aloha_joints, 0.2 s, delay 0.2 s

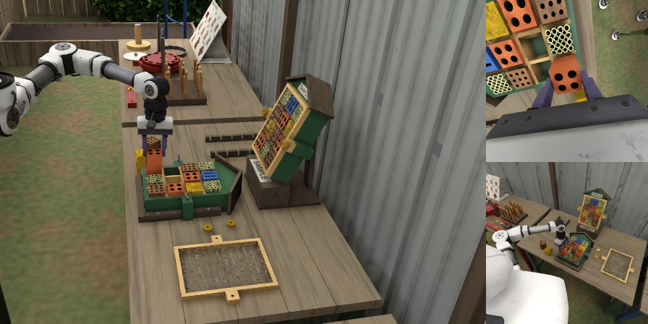R joints -45 99 91 112 77 86 47, 676 -95 906, -8 -3 -100, -92 39 7, 50. Torso joints 618. Base. Camera 37 -1408 1730, 53 68 -51, 81 -58 6
[-0.781, 1.722, 1.592, 1.946, 1.351, 1.506, 0.819, 0.46, 0.618, 0.000, 0.000, 0.000]

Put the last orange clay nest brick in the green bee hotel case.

[-0.784, 1.723, 1.609, 1.971, 1.395, 1.481, 0.789, 0.38, 0.618, 0.000, 0.000, 0.000]
